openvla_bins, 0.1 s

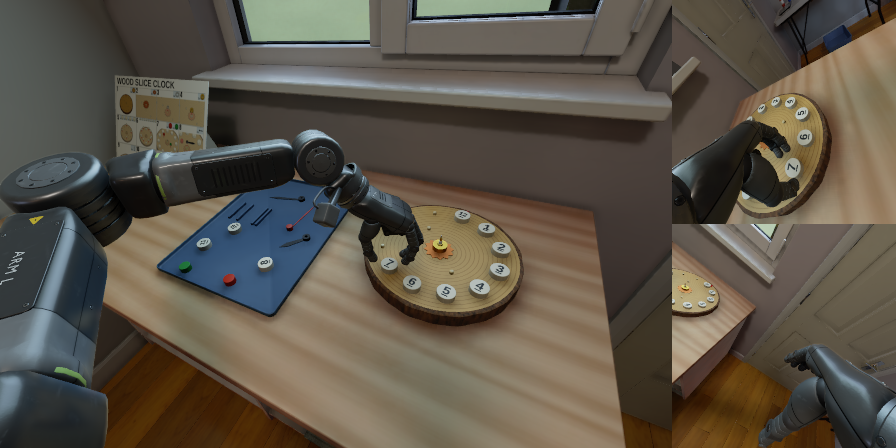R 440 104 -26, 10 75 65, 47 -61 64, 96, tips 15 -12 123, 21 106 124, 4 106 125, -13 107 122, -28 104 102. L 94 55 540, 10 75 65, -99 4 10, 39, tips 15 -20 124, 24 -74 126, 7 -73 125, -10 -40 66, -21 -39 59. Base. Head 29 30. Camera 466, -10 -76 -65

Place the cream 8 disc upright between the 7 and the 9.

128 128 128 128 128 128 255 128 128 128 128 128 128 128 128 128 128 128 128 128 128 128 128 127 127 128 128 128 104 128 128 128 128 128 128 128 128 128 128 128 128 128 128 128 128 128 128 128 128
